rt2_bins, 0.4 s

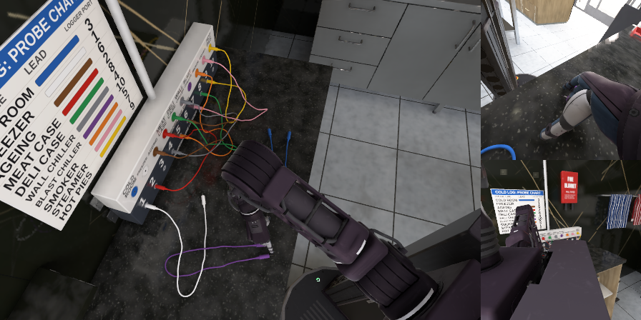R 113 -399 17, -34 12 -93, 59 80 -12, 61, tips 13 -10 103, 12 89 104, 5 36 62, -8 34 56, -18 33 50. Base. Camera 318 -253 903, -30 -40 -87, -77 64 -3

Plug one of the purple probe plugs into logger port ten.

0 130 131 127 128 128 128 65 128 128 128 128 128 128 128 128 128 128 128 128 128 128 128 128 128 128
